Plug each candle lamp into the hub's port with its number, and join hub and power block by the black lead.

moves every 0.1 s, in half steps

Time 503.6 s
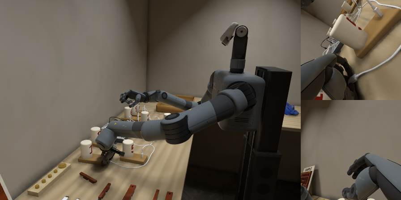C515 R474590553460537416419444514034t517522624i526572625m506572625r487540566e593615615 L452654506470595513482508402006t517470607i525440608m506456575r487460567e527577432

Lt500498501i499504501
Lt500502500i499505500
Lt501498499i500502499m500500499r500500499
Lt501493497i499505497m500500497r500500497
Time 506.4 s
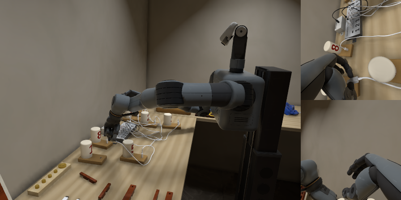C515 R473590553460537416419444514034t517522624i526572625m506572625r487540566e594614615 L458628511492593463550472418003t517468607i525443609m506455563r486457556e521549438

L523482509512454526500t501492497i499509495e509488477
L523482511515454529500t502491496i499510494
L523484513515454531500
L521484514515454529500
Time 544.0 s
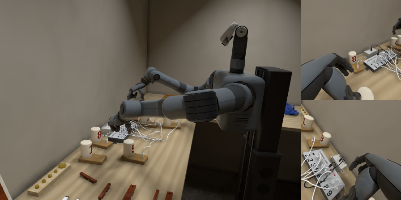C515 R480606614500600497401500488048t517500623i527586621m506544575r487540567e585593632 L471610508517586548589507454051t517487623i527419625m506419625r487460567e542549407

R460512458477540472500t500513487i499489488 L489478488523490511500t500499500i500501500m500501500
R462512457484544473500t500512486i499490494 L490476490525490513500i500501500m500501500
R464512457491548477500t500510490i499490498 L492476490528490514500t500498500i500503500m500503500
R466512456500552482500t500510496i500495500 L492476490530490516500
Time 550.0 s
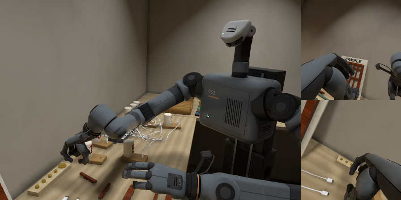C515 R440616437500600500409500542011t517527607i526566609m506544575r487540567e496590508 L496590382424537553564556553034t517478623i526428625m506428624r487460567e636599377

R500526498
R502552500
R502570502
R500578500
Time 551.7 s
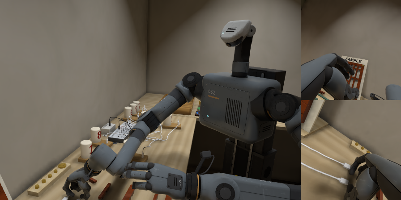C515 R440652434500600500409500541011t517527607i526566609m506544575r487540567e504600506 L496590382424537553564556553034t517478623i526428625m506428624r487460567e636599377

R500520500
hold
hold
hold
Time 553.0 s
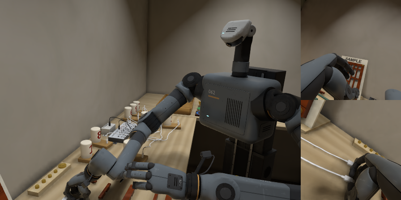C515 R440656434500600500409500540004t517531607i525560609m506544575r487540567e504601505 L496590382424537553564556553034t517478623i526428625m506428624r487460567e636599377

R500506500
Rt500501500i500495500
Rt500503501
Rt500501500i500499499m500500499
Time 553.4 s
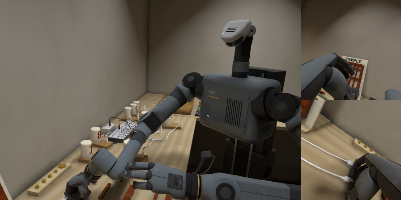C515 R440656434500600500409500540001t517532607i525556609m506544575r487540567e504601505 L496590382424537553564556553034t517478623i526428625m506428624r487460567e636599377

Rt501505498i500496497m500500497r500500498
Rt501508496i499492495r500500497
Rm500500497
Rt501509497i499490496m500500497r500500497
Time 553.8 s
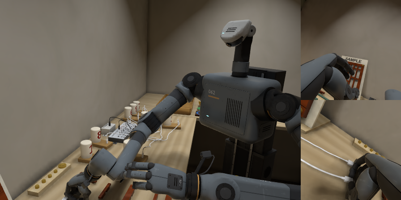C515 R440656434500600500409500540000t516533606i525556608m506544572r487540564e504601505 L496590382424537553564556553034t517478623i526428625m506428624r487460567e636599377

R500506502t502509497m500500497r500500497
Rm500500497r500500497
Ri499491495m500500497r500500497
hold
Rt503509497m500500497r500501497
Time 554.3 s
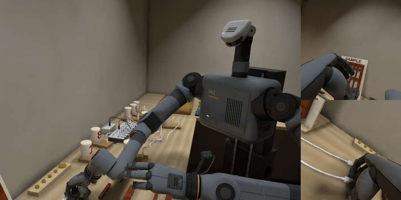C515 R440656434500600500409500540000t516534606i525555608m506544568r487540560e504601505 L496590382424537553564556553034t517478623i526428625m506428624r487460567e636599377

hold
R502504500m500500497
R502492500m500501498r500501499
R502476500
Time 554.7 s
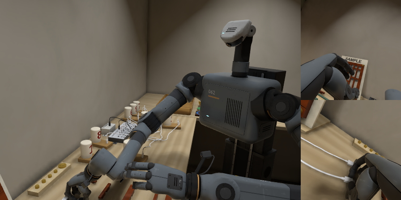C515 R440655434500600500409500540000t516534606i525555609m506544564r487541557e504601505 L496590382424537553564556553034t517478623i526428625m506428624r487460567e636599377

R500454500
R502438500
R507430496495494507500
R516428488489488515500
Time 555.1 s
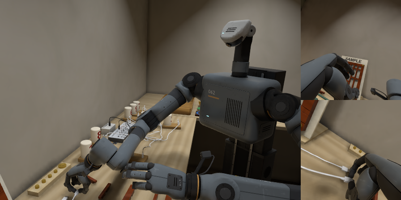C515 R441643433498600498408499539000t517534606i525556609m506545564r487542557e502599507 L496590382424537553564556553034t517478623i526428625m506428624r487460567e636599377

R526436480484484522500
R535442472479480527500e497510542
R542452466476474532500e498512546
R545460461475472534500e504514544
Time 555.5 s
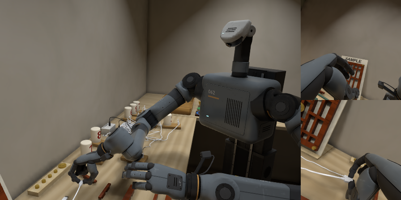C515 R447630427480596482405485526000t517534606i525556609m506545564r487542557e502602517 L496590382424537553564556553034t517478623i526428625m506428624r487460567e636599377

R548466459473470535500e507514541
R548470459473470537500e507512539 L498500502
R546472459471470537500 L490504508
R546470459471470537500 L481508515
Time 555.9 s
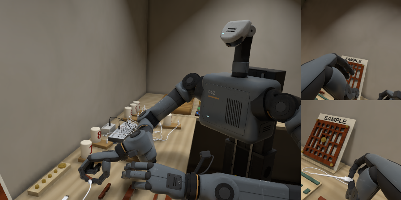C515 R456622417461582458408462511000t517534606i525556609m506545564r487542557e503604525 L495590383424537553564556553034t517478623i526428625m506428624r487460567e635599377

R546470459471470535500 L471510519
R546472457473470535500 L468512521
R544472457476472532500e497498507 L464516524
R542472460477476528500e495494497 L464522524
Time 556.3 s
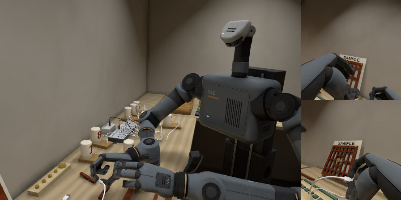C515 R466615407454560435419441502000t517534606i525556609m506545564r487542557e504605528 L488593388424537553564556553034t517478623i526428625m506428624r487460567e628605380

R539474463482482522500i499490494m500500499r500501499e497496488 L466528522500498502500
R533478466487486517500 L471532519
R520486479 L479534515
L484534512
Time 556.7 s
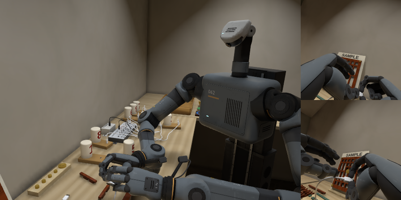C515 R472610400454547425428431501000t517534606i525555609m506545563r486543556e504605525 L482600392423536553563556553034t517478623i526428625m506428624r487460567e622611386

R500498500498498500500 L488532511
L490526508
R498500502500500500500 L493514504
hold
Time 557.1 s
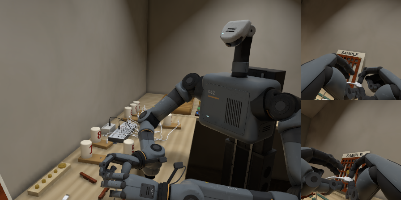C515 R472609400455547424428431501000t517534606i525555609m506545563r486543556e504605525 L479605394423536553563556553034t517478623i526428625m506428624r487460567e619613388

hold
hold
hold
L498500502509496494500t500498500i500502500m500502500
L497500505520492487500t500497500i500501500m500501500
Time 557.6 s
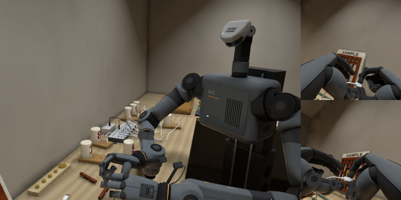C515 R472609400455547424428431501000t517534606i525555609m506545563r486543556e504605525 L479606394423536553564554555033t517478623i526428625m506428624r487460567e619614389

L497498505525490482500t501487498i500506499m500506499r500500498
L497496505528488479500t500498500i500503500m500503500r500501500
L497498505534486476500t501492498i500505499m500505499r500500499
L495500505538484475500t500504501i500500501m500500501r500500501
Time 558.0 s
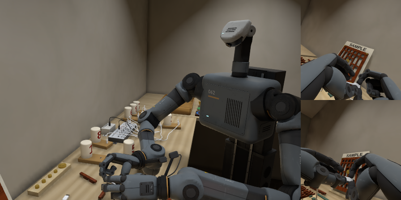C515 R472609400455547424428431501000t517534606i525555609m506545563r486543556e504605525 L479605395424536554565530570022t517471622i525433624m506433624r487460566e617619397

L495500503538484475500
L495500503536486476500e477510524
L495498505530488479500
L495500505527488482500
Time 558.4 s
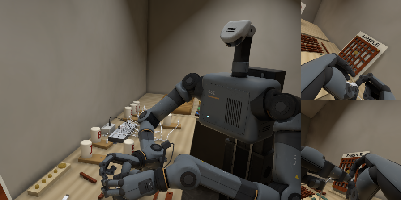C515 R472609400455547424428431501000t517534606i525555609m506545563r486543556e504605525 L478605396425535556559499581025t517474623i525432625m506432625r487460567e612622403

L493502506519492485500
L492502508510496492500t500498501i500504500m500503500
L493502506505498497500t500495500i499507499m500506499
Lm500506500
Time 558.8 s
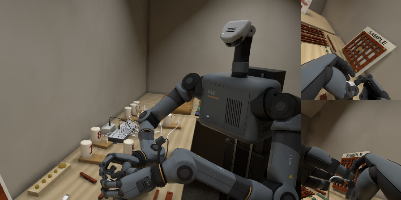C515 R472609400455547424428431501000t517534607i525555609m506545563r486543556e504605525 L476606397425534556555486582020t517472624i525436625m506435625r487460567e608622405

Lt500494500i499506500m500505500
Lm500505500
Ri499489493 Lt500496500i500504500m500505500
Lt500495500i499506500m500505500
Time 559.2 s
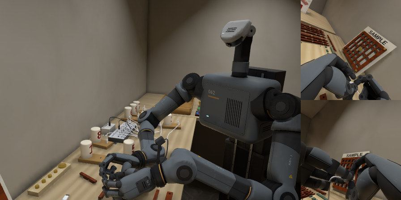C515 R472609400455547424428431501000t517534607i525555609m506545563r486543556e504605525 L476606397425534556555486582008t517467624i524442625m506442625r487460567e608622405

Lt500495500i499506500m500505500
Lt500495500i499506500m500505500
Lt500500499i499507499
Lt501487496i499508497m500506497r500500499
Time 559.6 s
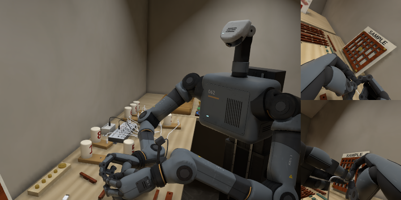C515 R472609400455547424428431501000t517534607i525555609m506545563r486543556e504605525 L476606397425534556555486582001t517464624i524448625m506446626r487460567e608622405

Lt502475490i499513494m500512493r500500497
Lt504467485i499515493m500516491
Lr500500497
Lr500500497
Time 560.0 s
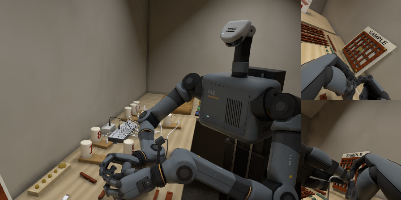C515 R472609400455547424428431501000t517534607i525555609m506545563r486543556e504605526 L476606397425534556555486582000t518460623i524451624m506446625r487460564e608622405

Lr500500497
Lr500500497
Lr500500497
hold
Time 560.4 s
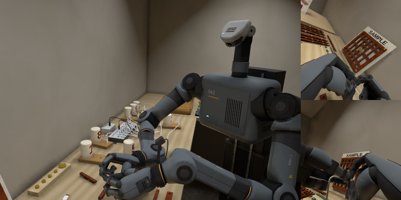C515 R472609400455547424428431501000t517534607i525555609m506545563r486543556e504605525 L476606397424534556555486582000t518460623i524451624m506446625r487460560e608622405

Li499515493r500499497
hold
Rt502507498i499492495
Rt501502499i500497498 Lr500499499
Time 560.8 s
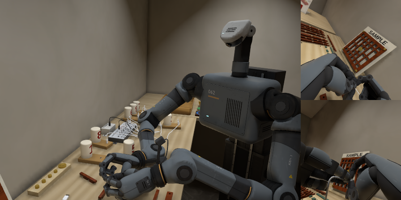C515 R472609400455547424428431501000t517534607i525555609m506545563r486543556e504605525 L476606397424534556555486582000t517460623i524451624m506446625r487459557e608622405

Rt500499500i500501500
Rt500499500
Rt500498500i500502500
Rt500497500i500503500
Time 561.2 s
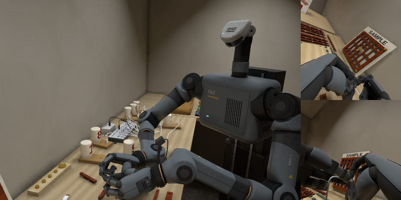C515 R472609401455547424428431501002t517532607i525556609m506545563r486543556e504605526 L476606397424534556555486582000t518460623i524451624m506446625r486458557e608622405

Rt500494500i501508500m500500502r500499502
Ri501509500m500500506r500499505 Lt502476490i499511495m500513493r500499499
Rt500499501i501508501m500499508r500499506 Lt502479491i499510495m500512493
Ri500506501m500499507r500499505
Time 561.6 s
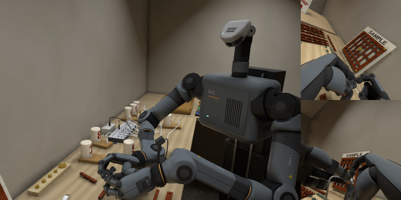C515 R472609400455547424428431501011t517527607i526565608m506544568r487542560e504605525 L476606397425534556555486582000t518460623i524451624m506446625r486457556e608622405

Rm500500505r500499505 Lm500512494
R502496510i500499500m500500504r500499504
R505492521i500497500r500499503
R507490531
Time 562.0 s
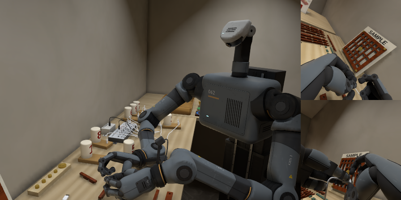C515 R473608402455547424428431500010t517528608i526566609m506544574r487540566e504605528 L476606397425534556555486582000t518460623i524450624m506446625r486457556e608622405

R508488535i500498500r500500501
R505492523
hold
hold
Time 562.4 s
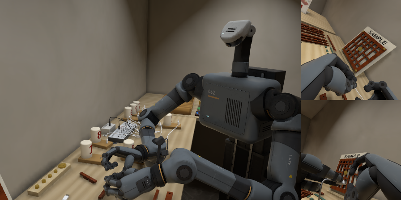C515 R474607407455547424428431501009t517528608i526564609m506544575r487540567e504605532 L476606397425534556555486582000t518460623i524450624m506446625r486457556e608622405

hold
hold
hold
R500498502
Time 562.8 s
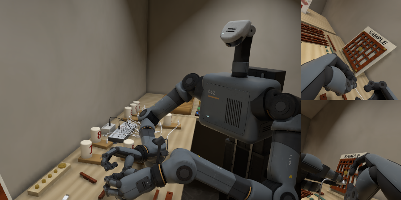C515 R474607407455547424428431501009t517528608i526564609m506544575r487540567e504605532 L476606397425534556555486582000t518460623i524450624m506446625r486457556e608622405

hold
hold
hold
R479512515507506492500t500496500i500504500 L509492494495502503500
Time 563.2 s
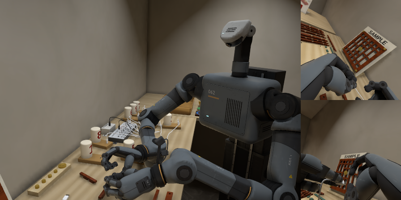C515 R473607408455548425427431500009t517528608i526564609m506544575r487540567e504605532 L476606397425534556555487582000t518460623i524450624m506446625r486457556e608622405

R456526532513512485500e496492517 L517484486487504507500
R444534541520516477500i500503500e494490518 L523480483484506510500
R440534542523522472500e493490508 L523480485482508512500
R435534541528526467500e491490496 L523480485481508515500
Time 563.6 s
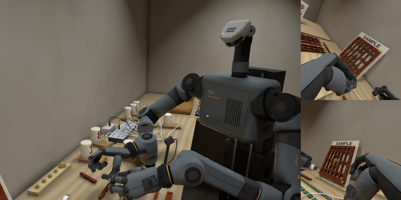C515 R461615417456566439416446502014t517525608i526568609m506544575r487540567e503603535 L481602393425535555560501580000t518460623i524450624m506446625r486457556e614621401

R433536541531528462500e489488486 L523480483477510515500
R435536541533528462500e487488476 L523482483475510516500
R437536541533530462500e484486467 L523480483475510518500
R437534539533530462500e485482458 L523480483473512518500
